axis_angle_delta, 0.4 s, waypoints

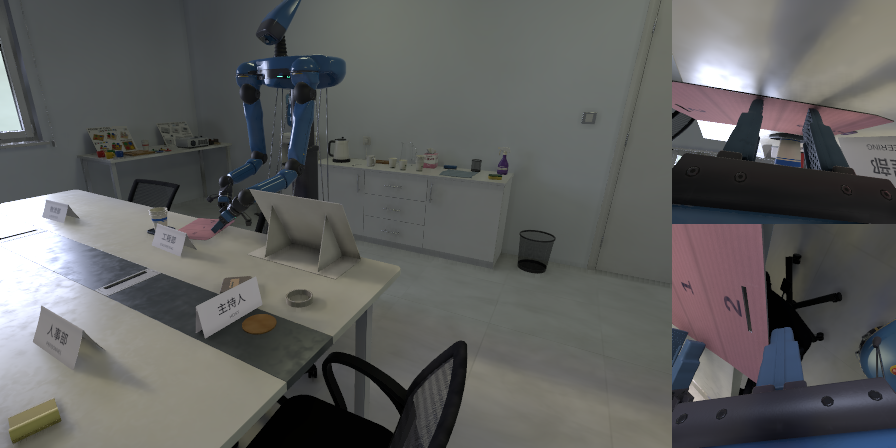R 427 -60 -11, 43 40 -81, -59 -55 -59, 0. L 551 78 19, 35 -63 -70, 88 48 0, 44. Base. Camera 1469 1586 614, -72 -61 -33, -64 76 0

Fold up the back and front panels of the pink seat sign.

right position: 1.6 0.8 5.5; rotation: 0.72 -0.69 -0.03 2.3
left position: -0.2 0.0 -0.8; rotation: 0.78 0.62 -0.08 0.7
base: 0.0 0.0 0.0
